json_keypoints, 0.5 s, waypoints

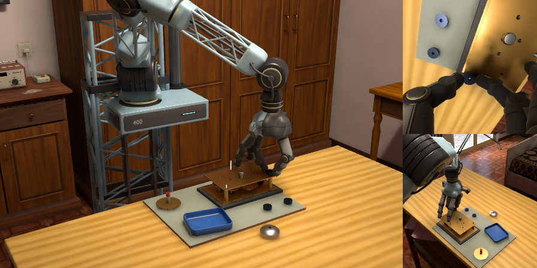R 695 157 88, 0 2 -100, -94 -34 -1, 19, tips 0 -22 175, 30 98 174, 0 20 178, -30 99 174. Camera 1800 -636 699, -83 43 -35, 46 89 -1
{"arm": {"points": [694.7, 155.3, 208.2, 713.1, 164.0, 88.3, 676.4, 150.8, 88.1], "thumb": [0.0, -22.2, 175.2], "index": [30.3, 98.3, 174.3], "middle": [0.0, 20.1, 178.1], "ring": [-30.3, 99.0, 174.1]}}

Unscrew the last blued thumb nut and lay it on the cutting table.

{"arm": {"points": [695.4, 155.8, 207.5, 717.3, 150.6, 87.2, 671.8, 164.2, 87.8], "thumb": [0.0, -26.6, 175.4], "index": [30.3, 96.2, 175.2], "middle": [0.0, 23.9, 177.9], "ring": [-30.3, 95.5, 174.9]}}
